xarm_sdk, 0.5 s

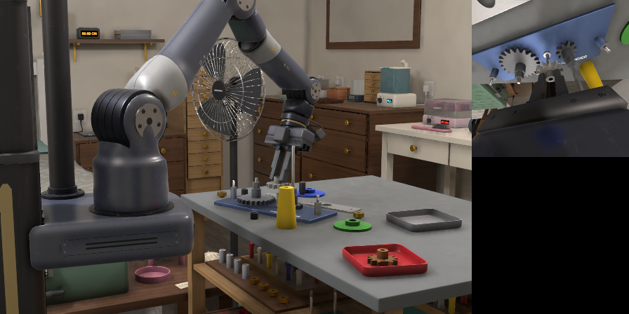R 452 220 86, -36 -21 -91, 50 -87 0, 19. Base. Camera -139 -1289 389, 30 94 -16, 95 -30 -1
arm.set_servo_cartesian([452.0, 220.1, 86.3, -179.9, 24.8, 30.1])
arm.set_gripper_position(144)
base.move(0.0, 0.0, 0.0)

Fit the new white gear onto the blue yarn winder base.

arm.set_servo_cartesian([452.2, 220.4, 70.0, -180.3, 24.5, 30.0])
arm.set_gripper_position(0)
